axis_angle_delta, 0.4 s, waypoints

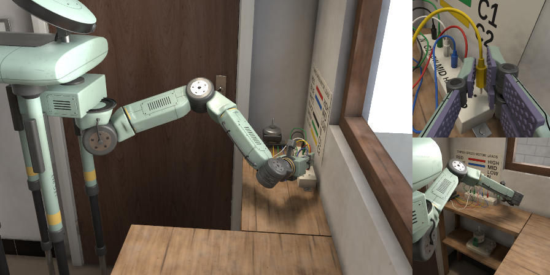R 914 137 111, 50 85 -20, 87 -47 15, 12. Base. Camera 777 -1150 769, -15 89 -42, 99 17 1

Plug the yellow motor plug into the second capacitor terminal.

position: 0.6 1.4 -2.5; rotation: 0.76 0.11 -0.64 15.1; gripper: 0.0
base: 0.0 0.0 0.0
